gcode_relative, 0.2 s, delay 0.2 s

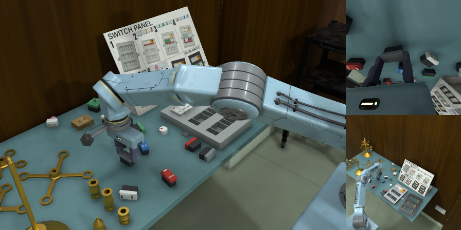R 643 338 868, -1 -1 -100, 100 8 -1, 43. Camera 52 750 1475, 57 -60 -57, -73 -69 0

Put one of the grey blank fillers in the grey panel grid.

G91 G1 X-3.0 Y-51.2 Z13.8 A0.4 B0.2 C-0.8 S32.5
